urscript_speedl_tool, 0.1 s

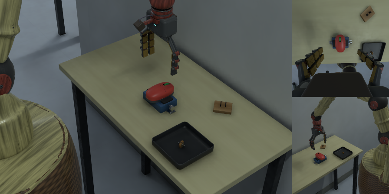R 49 899 1259, 0 100 0, 60 0 -80, 120. Camera 1063, 0 64 77, 100 0 0

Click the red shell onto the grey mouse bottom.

halt
